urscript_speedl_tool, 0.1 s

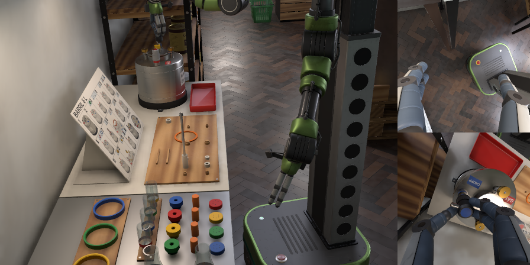R -219 577 2060, 4 100 -6, 51 -7 -86, 17, tips 0 -17 144, 12 18 146, -12 17 146. L 207 856 1219, -26 94 22, 36 -12 93, 126, tips 0 75 145, 12 -74 147, -12 -74 147. Base. Camera 868, -3 47 88, 100 6 0

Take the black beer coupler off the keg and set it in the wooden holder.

speedl(in_tool([-0.022, 0.145, -0.125, 0.00, 0.00, -0.05]), a=5) # right
rq_move(251) # right
set_thumb([0.000, 0.000, 0.000]) # right
set_index([0.000, 0.000, 0.000]) # right
set_middle([0.000, 0.000, 0.000]) # right
speedl(in_tool([0.000, 0.000, 0.000, 0.00, 0.00, 0.00]), a=5) # left
rq_move(0) # left
set_thumb([0.000, 0.000, 0.000]) # left
set_index([0.000, 0.000, 0.000]) # left
set_middle([0.000, 0.000, 0.000]) # left
set_base([0.000, 0.000, 0.00])
